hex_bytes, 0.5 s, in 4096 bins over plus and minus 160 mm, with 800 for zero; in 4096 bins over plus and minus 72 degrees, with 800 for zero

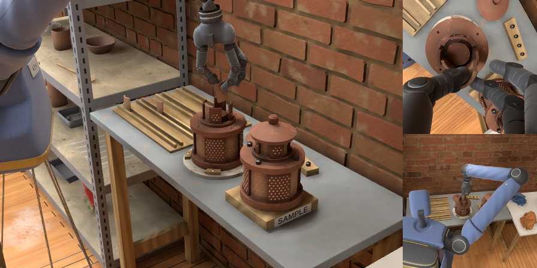R 39 569 1443, 13 99 1, 97 -13 -20, 13, tips 0 -11 176, 15 38 178, -15 10 176. Base. Camera 826, -1 45 89, 100 3 0

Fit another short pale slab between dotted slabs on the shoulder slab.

7F47E28C6814827822F1E800800800800800800800800800800800800
